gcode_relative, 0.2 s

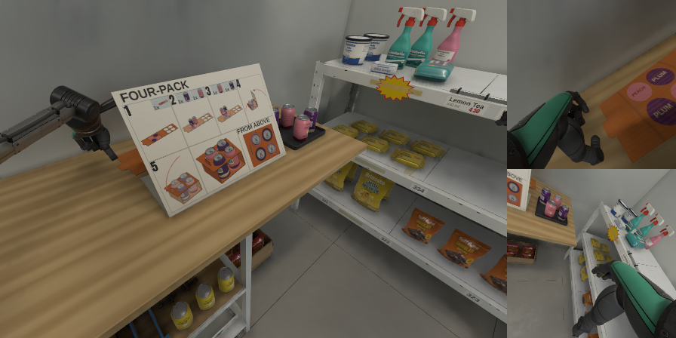R 479 -616 1075, 0 0 -100, 100 0 0, 96, tips 15 -12 123, 21 106 124, 4 106 125, -13 107 122, -28 104 102. L 749 331 904, 6 -7 -100, -80 -60 0, 30, tips 16 -16 107, 16 -78 107, 6 -44 74, -10 -40 66, -21 -39 60. Base. Camera 159 -11 1281, 78 -11 -62, -12 -99 2

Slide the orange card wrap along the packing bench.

T2 G91 G1 X3.6 Y-8.4 Z-10.0 A-0.1 B-0.1 C0.6 S30.2
